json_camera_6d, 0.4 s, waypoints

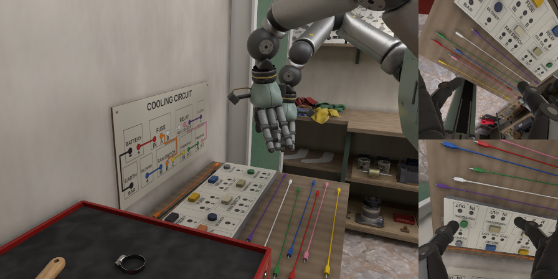R 252 13 1170, -6 96 27, -11 26 -96, 88, tips 0 -57 145, 23 103 129, 0 49 146, -23 103 129. L 150 -12 883, 10 91 41, -19 -39 90, 88, tips 0 57 145, 23 -102 130, 0 -49 146, -23 -102 130. Base. Camera 544, 1 -96 -29
{"right": {"position": [0.252, 0.013, 1.170], "rotation": [0.992, 0.092, -0.088, -0.109, 0.261, -0.959], "gripper": 0.088, "thumb": [0.000, -0.057, 0.145], "index": [0.023, 0.103, 0.129], "middle": [0.000, 0.049, 0.146], "ring": [-0.023, 0.103, 0.129]}, "left": {"position": [0.150, -0.012, 0.883], "rotation": [-0.976, 0.167, -0.138, -0.194, -0.390, 0.900], "gripper": 0.088, "thumb": [0.000, 0.057, 0.145], "index": [0.023, -0.102, 0.130], "middle": [0.000, -0.049, 0.146], "ring": [-0.023, -0.102, 0.130]}, "base": [0.000, 0.000, 0.000]}

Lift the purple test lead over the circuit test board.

{"right": {"position": [0.239, 0.104, 1.181], "rotation": [0.994, 0.105, -0.043, -0.069, 0.253, -0.965], "gripper": 0.061, "thumb": [0.000, -0.044, 0.143], "index": [0.023, 0.102, 0.129], "middle": [0.000, 0.034, 0.133], "ring": [-0.023, 0.102, 0.129]}, "left": {"position": [0.129, -0.003, 0.883], "rotation": [-0.881, 0.322, -0.348, -0.457, -0.388, 0.800], "gripper": 0.059, "thumb": [0.000, 0.044, 0.145], "index": [0.023, -0.102, 0.130], "middle": [0.000, -0.030, 0.147], "ring": [-0.023, -0.102, 0.130]}, "base": [0.000, 0.000, 0.000]}
